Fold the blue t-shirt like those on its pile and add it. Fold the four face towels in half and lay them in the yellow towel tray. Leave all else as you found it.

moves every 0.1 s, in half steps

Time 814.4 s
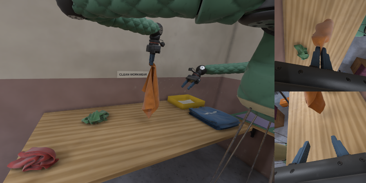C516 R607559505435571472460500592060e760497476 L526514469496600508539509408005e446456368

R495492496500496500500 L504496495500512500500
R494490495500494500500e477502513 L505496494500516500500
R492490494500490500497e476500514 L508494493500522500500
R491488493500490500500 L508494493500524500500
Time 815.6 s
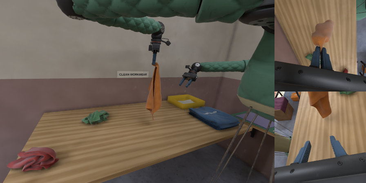C516 R601554502443571459442500581054e752497482 L530512468500600508490508401005e446456368

R489490491500492500500 L508496493500524500500e504500511
R488490493500492500500 L508496493500524500500e504498511
R486490492500490500500 L508494493500524500500
R486490489500490500500 L508496493500524500500
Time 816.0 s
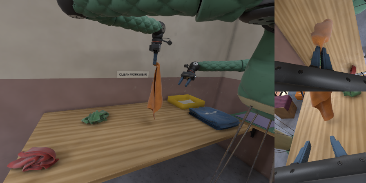C516 R598553501446571455436501577054e748497484 L532512467501600507472507404005e446456369

R485490490500490500497 L509496495500524500500
R486490492500490500500 L509496495500524500500
R486490492502490501500 L509496495500524500500
R486490492502490501500 L508496493500524500500
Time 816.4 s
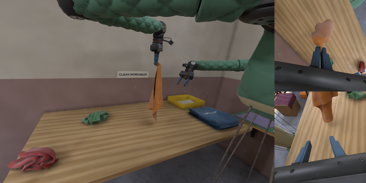C516 R595551500449571451431500572051e744498486 L534512466502600507455507411005e447456369

R485490490500492500500 L508496493500524500500
R485490490500492500500 L508498496500524500500
R486490489500490500497 L508498496500524500500
R484490488500490500500e476508511 L509496495500524500500e506500512
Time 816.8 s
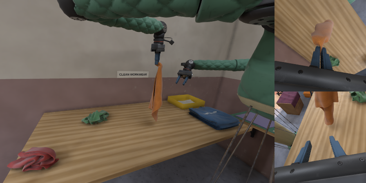C516 R592550498452570447426500567048e739498488 L535512466504600506440507420005e447457370

R483492489500490500500e465504515 L509496495500524500500e507498511
R483492489500490500500 L509496495500524500500
R482490488500490500500 L509496495500524500500
R483492486500490500500 L508498493500524500500
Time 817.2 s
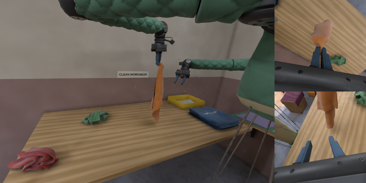C516 R588548496456570444421500561048e734499490 L537512465505600505426507433005e447456371

R483492486502490501500 L508498493500524500500
R481490485502490501497 L509496495500524500500
R481490485500490500500 L509496495500524500500
R481492485500490500500 L508498496500524500500
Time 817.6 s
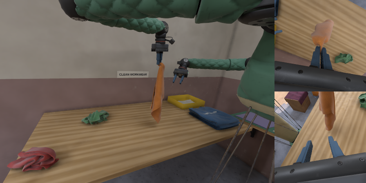C516 R584547493461570441416499555045e728499492 L539512465505600504415507447004e448457371

R480494484500490500500 L508498496500524497500
R480492484500490500500 L509496495500524497500
R480492484501492498500e459500513 L509496495500524500500e506500515
R478492483501492498500e456498514 L511496496500524500500e506500515
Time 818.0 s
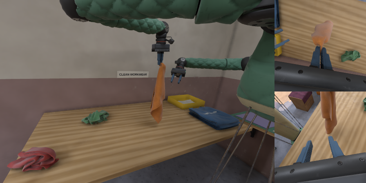C516 R579546490465571439413500549045e722499494 L541512464507600503407508463004e448457372

R480492484500490500497 L511496496500524500500e504506514
R480492484500490500500 L509498495501524498500e504508511
R478492483500490500500 L509498495500526497500
R478492483500490500500 L509496495498524499500
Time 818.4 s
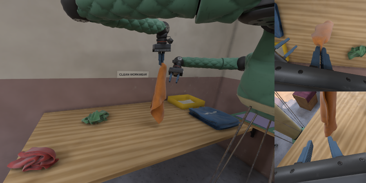C516 R574545487470571436409500542042e715499496 L542512464509600501402509481004e448457373

R478494483500490500500 L511496496500522500500
R483494486500492500500 L510496497501520498500
R489496488500494500500 L508498496501514498500
R496496492 L505496497500508500500
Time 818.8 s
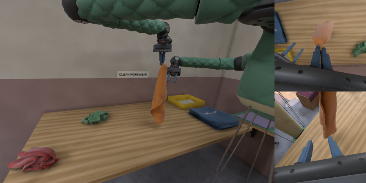C516 R570544484474571434407500537042e709500497 L544512463510600500401510493004e449458374

hold
hold
hold
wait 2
L504496498
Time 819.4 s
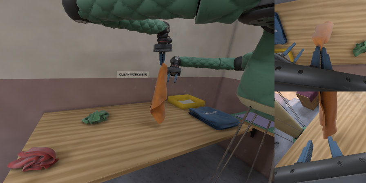C516 R570544484474571434407500537042e709500497 L544512463509600500401509494004e449458374

R504496498
hold
hold
hold
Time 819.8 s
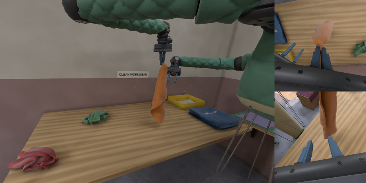C516 R570544484474571434407500537042e709500497 L544512463509600500401509494004e449458374

R501498498
hold
R501498498500500500497
R504500495499504502500
R503502492498512503500
R506504489496524505497
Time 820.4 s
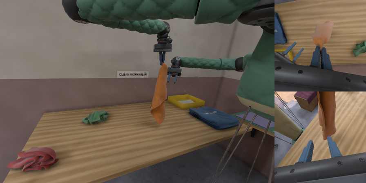C516 R570545483469569435410499543037e711501496 L544512463510600500401510494004e449458374

R506506487494530508497e537520486
R504510485493532509500e535522485
R500512484491532508500
R498510486489528507500
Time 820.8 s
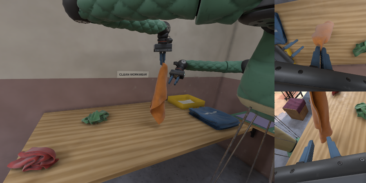C516 R570547481450563441422498563036e722504492 L544511463509600500401509494004e449458374

R497512482488524508497
R495512483491522508500
R494512482492518507500
R492514484493514505500
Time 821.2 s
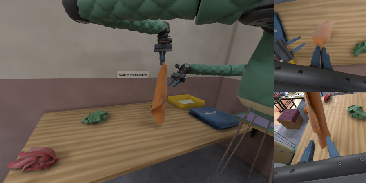C516 R569551477438556445433499574033e728510488 L544512463509600500401509494004e449458374

R492514484495510503500
R492512484496508502500
R489514481499506502500
R485514483499506502500e482512501
